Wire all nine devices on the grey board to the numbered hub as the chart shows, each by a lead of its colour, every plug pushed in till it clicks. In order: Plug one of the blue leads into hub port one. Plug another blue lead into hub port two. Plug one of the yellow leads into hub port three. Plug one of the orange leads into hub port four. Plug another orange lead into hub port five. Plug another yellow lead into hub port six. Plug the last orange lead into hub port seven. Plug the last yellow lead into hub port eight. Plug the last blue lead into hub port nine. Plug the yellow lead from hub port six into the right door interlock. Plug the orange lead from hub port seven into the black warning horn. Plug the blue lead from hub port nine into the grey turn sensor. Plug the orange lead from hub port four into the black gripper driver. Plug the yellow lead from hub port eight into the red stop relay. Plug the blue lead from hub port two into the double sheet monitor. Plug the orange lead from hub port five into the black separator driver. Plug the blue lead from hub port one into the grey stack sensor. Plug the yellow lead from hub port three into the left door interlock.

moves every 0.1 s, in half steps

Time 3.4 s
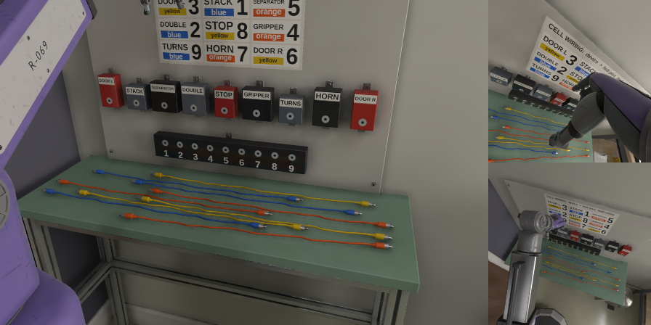C526 R457518495500600500553500585065t515490622i516603619m506536587r491532579l482533571e441479449

B496478500
hold
hold
hold
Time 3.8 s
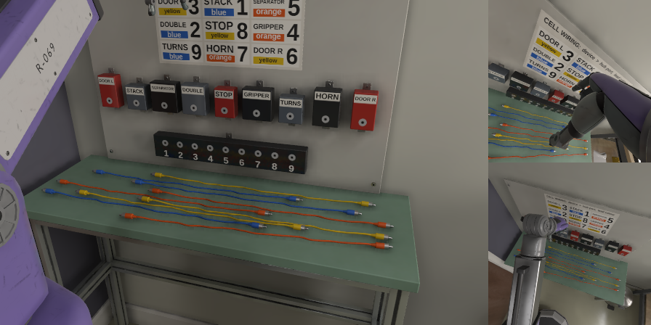C526 R458518494500600500553500585065t515490622i516603619m506536587r491532579l482533571e444480446

hold
hold
hold
hold
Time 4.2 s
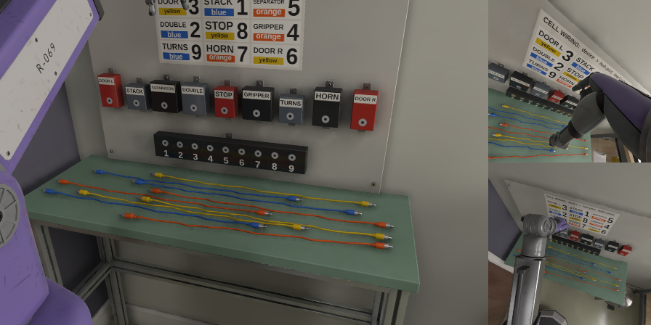C526 R458518494500600500553500585065t515490622i516603619m506536587r491532579l482533571e444480446

R531518492499498497500t500502500i500499500
R560538486496496492500t500505500i500496501
R583554483495496490500t500509500i500493502
R589560483496496488500t500510500i500491503
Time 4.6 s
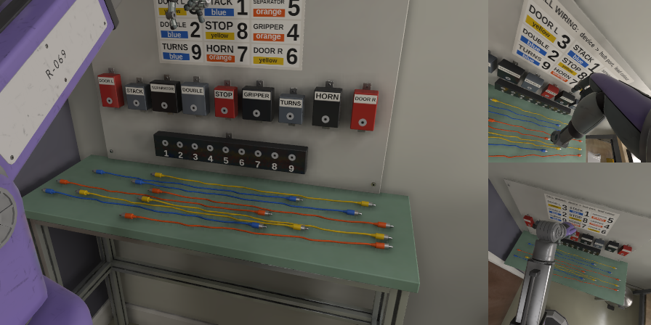C526 R471527491505600497551500586055t515497622i516598620m506536587r491532579l482533571e451486445

R593564482496494488500t500510499i499490501
R594566481494494487500t500510493i499489494
R592566480495496485500t500511487i500489488
R590568479495496485500t500509487i501490485
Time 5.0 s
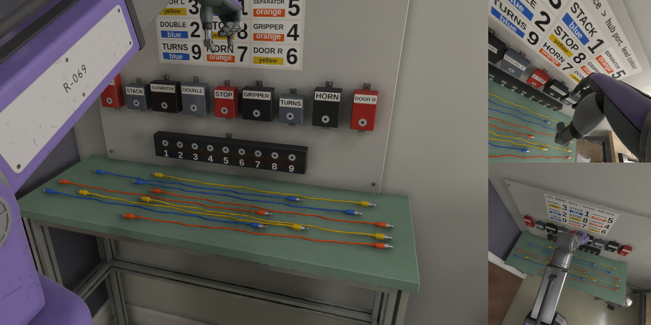C526 R490541488515599493547499588034t515511613i515584613m506536587r491532579l482533571e465498442

R590570479497494486500t501509490i502490489
R588570480496494488500t501509494i501490495
R588572480494496487500t501510496i501490498
R588574480495496485500t501510498i501494500
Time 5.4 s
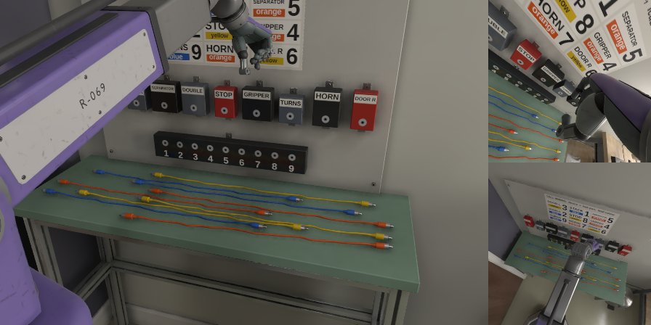C526 R509556484523597490544499590017t517522605i517572606m506536587r491532579l482533571e477511440

R585576482497494486500t501508499i501495500
R583576481496494488500t501503499i501495499
R581578480494494487500i500496499
R581578480495494485500t500501500
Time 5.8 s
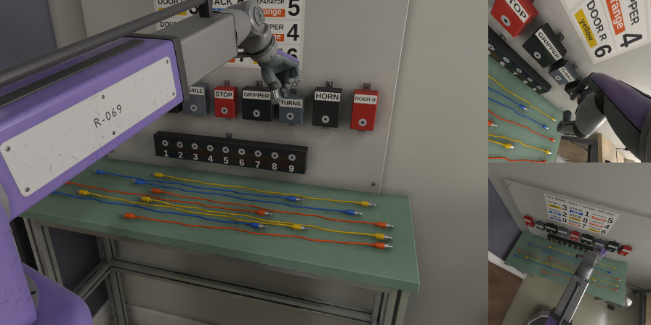C526 R526572481532594488540499592009t518527604i518567605m506536587r491532579l482533571e489526438

R579580481495494485500t500502500i500499500
R577580481497496486500t500501499i501497499m500500499r500500498l501500500
R577582481496496488500t500500499i500499500m500501500r500500499
R576584483496494488500t500501500i500499500m500500499
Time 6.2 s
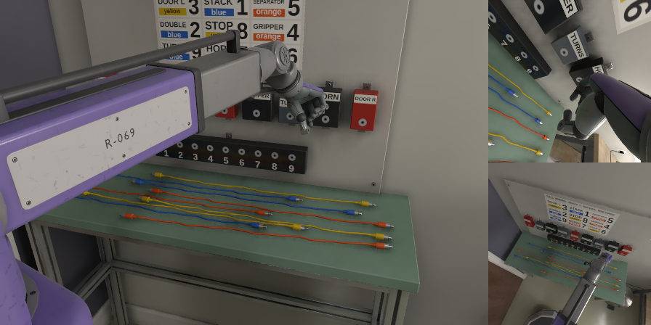C526 R543590477541590485536499593007t517528603i518565605m506537586r491532578l482532570e500542436

R572584483495494485500i499501501m500500501
R570586483495494485500
R569590484495494485500i500501500
R567594484496494488500
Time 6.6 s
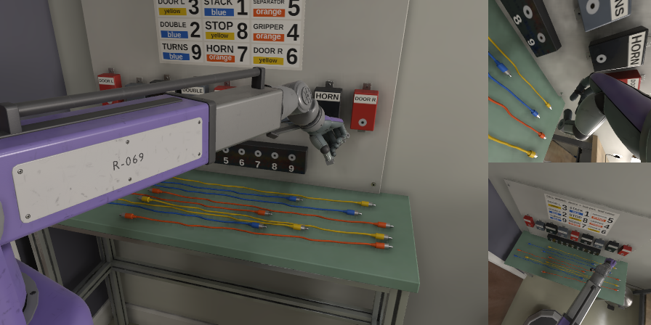C526 R558608474550585484532499595006t517530604i518566605m506536587r491532579l482532570e511559435

R560596486496496488500
R553596487496496488500
R539588491498496489500
R529580491498496493500
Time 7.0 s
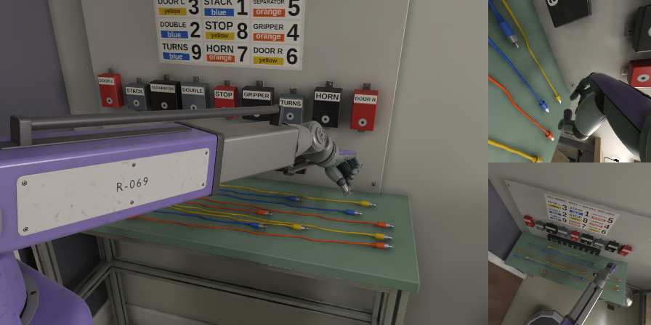C526 R568628471557580483529500596006t517530604i518566605m506536587r491532579l482532570e519577434

R515560495
R508542496
R501522498
hold
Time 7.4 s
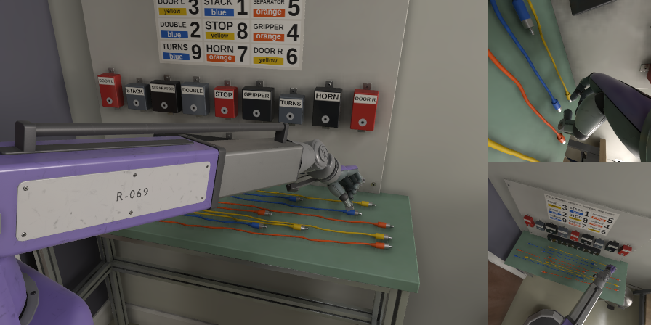C526 R570636471557580483529500596006t517530604i518566605m506536587r491532579l482532570e521587433

hold
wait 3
R501496498
R501494496
hold
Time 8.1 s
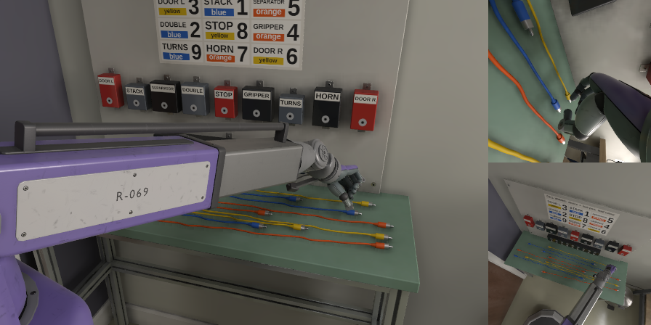C526 R570635471557580483529500596006t517530604i518566605m506536587r491532579l482532570e521586433

hold
hold
R501512498496502499500
R503526499494504500500
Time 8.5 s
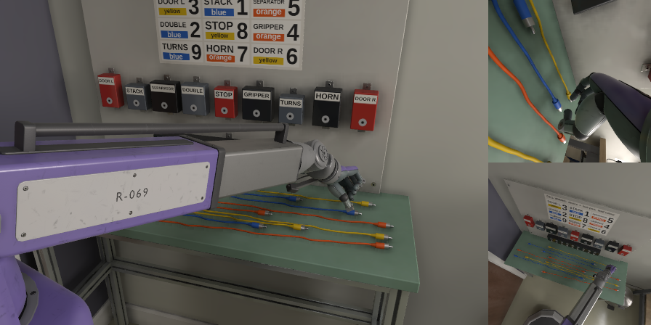C526 R570637471558580481529501596006t517530604i518566605m506536587r491532579l482532570e521587434

R504534499
R504534499
R501530498
R501522498
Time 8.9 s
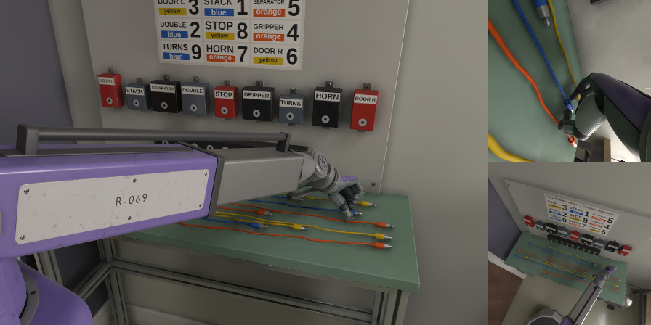C526 R571644471557580480530503595006t517530604i518566605m506536587r491532579l482532570e522593435

hold
R499504497
hold
Ri500500501
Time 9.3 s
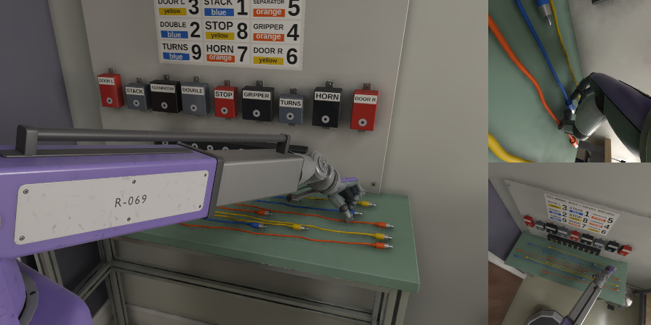C526 R571644471557580480530502595006t517530604i518566604m506536587r491532579l482532570e522594435

hold
hold
Ri500500501
hold
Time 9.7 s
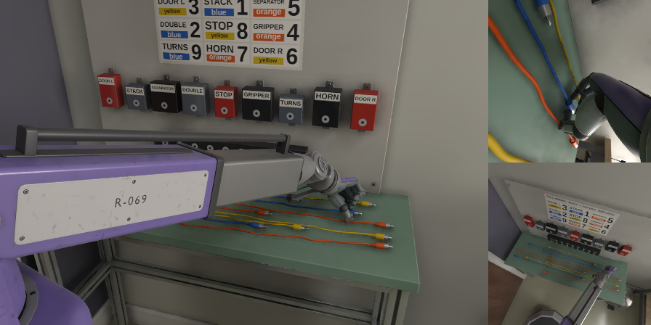C526 R571644471557580480530502595006t517530604i518566604m506536587r491532579l482532570e522594435

Rt500503500i500497500
Rt500505500i500496500
hold
Ri501496499
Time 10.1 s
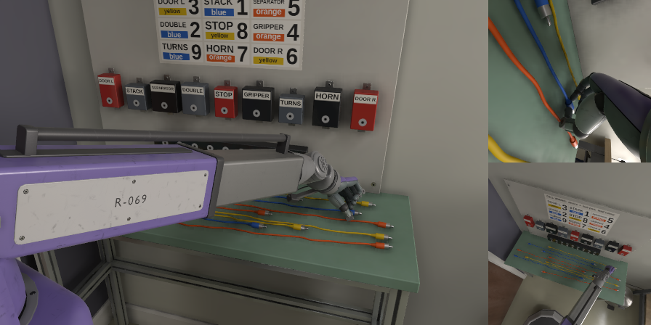C526 R571644471557580480530502595001t517534604i518564605m506536587r491532579l482532570e522594435

Rt500502500i501495499
hold
Rt500502500
Rt500498500i500496500
